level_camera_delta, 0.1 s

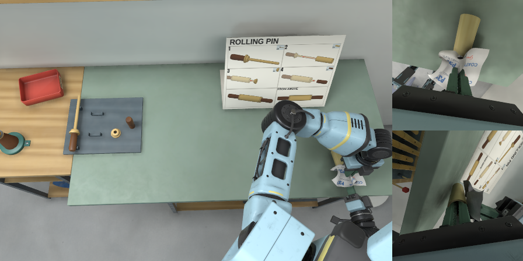R 549 1056 230, -8 18 98, -63 -77 9, 7. L 547 1026 246, 3 98 -18, 100 -1 8, 3. Base. Camera 1097, 0 93 37, 100 0 0

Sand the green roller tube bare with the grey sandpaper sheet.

R498500502500499493515 L498506508499500500503 B500500500
